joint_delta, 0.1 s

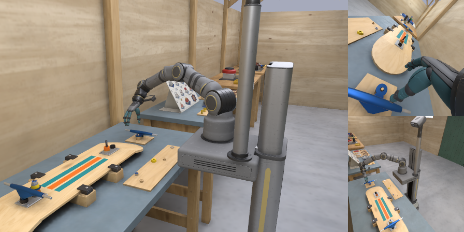R joints 31 62 11 55 32 80 -109, 545 -95 107, -8 14 -99, 23 96 12, 78, tips 13 -6 104, 20 85 105, 6 85 105. Torso joints 573. Base. Camera -192 1079 559, 38 -88 -29, -92 -40 1

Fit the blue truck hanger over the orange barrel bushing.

R524534504484458522358499t500501501i500500500m500501500
